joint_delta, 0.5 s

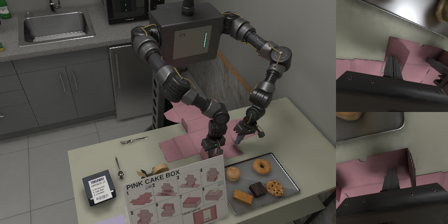R joints 88 1 -121 67 -61 10 -21, 580 -72 15, 0 0 -100, 1 -100 0, 0. L joints 90 14 -115 79 -53 10 -22, 578 90 44, 0 -23 -97, 1 -97 23, 0. Torso joints 796. Base. Camera 1263 -662 1194, -63 31 -71, 39 92 5

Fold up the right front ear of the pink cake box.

R496498497493503501496500 L479461488455496495497505 B500500500
